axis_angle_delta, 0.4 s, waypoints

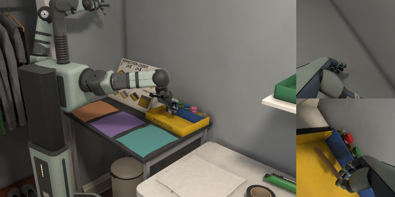R 484 -404 52, -2 -10 -100, 98 -20 0, 8, tips 13 28 105, 20 49 105, 5 48 106, -9 36 47. L 545 137 630, 79 18 -58, -44 -49 -75, 80, tips 12 7 104, 18 -85 106, 3 -86 105, -11 -86 102. Base. Camera -872 -1075 757, 79 49 -38, 53 -85 0

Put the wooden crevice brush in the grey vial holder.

right position: -0.4 -3.6 5.1; rotation: -0.98 0.17 0.14 26.4; gripper: 0.0; thumb: 0.1 1.1 -0.3; index: -0.1 -0.4 -0.1; middle: 0.0 -0.6 -0.3; ring: 0.0 0.0 0.0
left position: 0.0 0.0 0.0; gripper: 8.0; thumb: 0.0 0.0 0.0; index: 0.0 0.0 -0.1; middle: 0.0 0.0 0.0; ring: 0.0 0.0 0.0
base: 0.0 0.0 0.0
